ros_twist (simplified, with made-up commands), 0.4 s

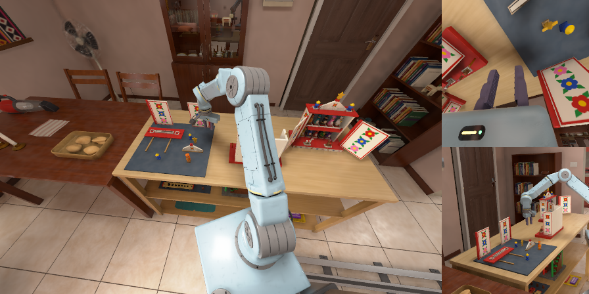R 636 31 164, -3 1 -100, 70 71 -1, 29. Base. Head -19 49. Camera 14 159 711, 62 -21 -76, -32 -95 0

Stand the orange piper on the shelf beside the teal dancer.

twist: {linear: {x: -0.052, y: 0.129, z: -0.053}, angular: {x: 0.01, y: -0.01, z: 0.60}}
gripper: {position: 0.029}
cmd_vel: {linear: {x: 0.000, y: 0.000}, angular: {z: 0.000}}
head: {pan: 0.00, tilt: 0.00}
